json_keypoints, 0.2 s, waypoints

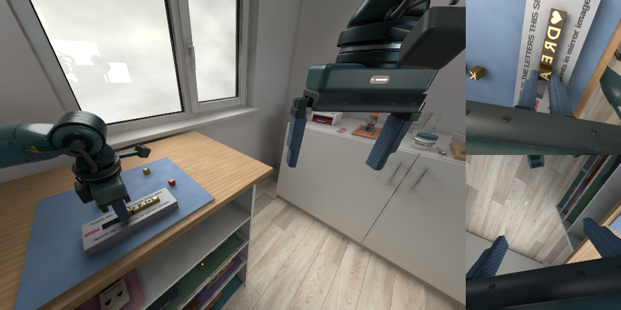R 327 -132 243, 0 0 -100, 0 100 0, 110. L 368 287 60, 11 10 -99, -68 -72 -15, 17. Base. Camera 120 5 358, 88 5 -48, 6 -100 0
{"right": {"points": [326.9, -132.2, 363.3, 326.9, -197.0, 243.2, 327.0, -67.0, 243.4]}, "left": {"points": [355.7, 274.9, 178.8, 355.7, 273.9, 57.3, 381.1, 300.4, 62.8]}, "base": [0.0, 0.0, 0.000]}

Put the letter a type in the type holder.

{"right": {"points": [326.7, -132.4, 363.3, 326.7, -197.2, 243.2, 326.7, -67.2, 243.4]}, "left": {"points": [367.2, 284.2, 174.1, 360.5, 276.5, 53.6, 380.6, 297.6, 54.7]}, "base": [-0.2, -0.1, 0.000]}
